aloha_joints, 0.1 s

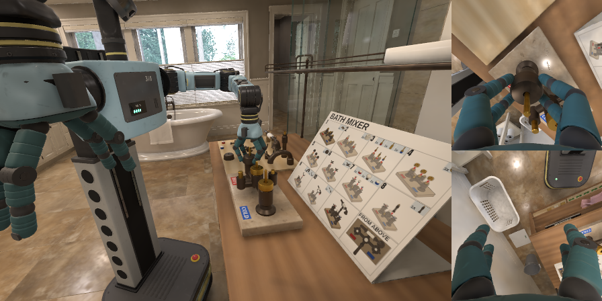R joints -36 85 62 116 -82 116 113, 345 -429 304, 0 0 -100, 0 100 0, 112, tips 19 -66 131, 19 66 131, -19 66 131, -19 -66 131. L joints 87 35 -96 102 86 -82 -129, 453 99 119, -1 -1 -100, 96 -28 -1, 36, tips 19 26 131, 19 -27 131, -19 -27 131, -19 26 131. Torso joints 650. Base. Camera 586 -578 416, -30 89 -36, 95 29 -7
[1.518, 0.605, -1.683, 1.775, 1.509, -1.435, -2.245, 0.32, 0.019, 0.026, 0.131, 0.019, -0.027, 0.131, -0.019, -0.027, 0.131, -0.019, 0.026, 0.131, -0.620, 1.481, 1.083, 2.019, -1.429, 2.017, 1.981, 1.00, 0.019, -0.066, 0.131, 0.019, 0.066, 0.131, -0.019, 0.066, 0.131, -0.019, -0.066, 0.131, 0.650, 0.000, 0.000, 0.000]

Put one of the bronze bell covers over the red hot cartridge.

[1.518, 0.606, -1.683, 1.775, 1.510, -1.436, -2.246, 0.39, 0.019, 0.031, 0.131, 0.019, -0.032, 0.131, -0.019, -0.032, 0.131, -0.019, 0.031, 0.131, -0.620, 1.481, 1.083, 2.019, -1.429, 2.017, 1.981, 1.00, 0.019, -0.066, 0.131, 0.019, 0.066, 0.131, -0.019, 0.066, 0.131, -0.019, -0.066, 0.131, 0.650, 0.000, 0.000, 0.000]
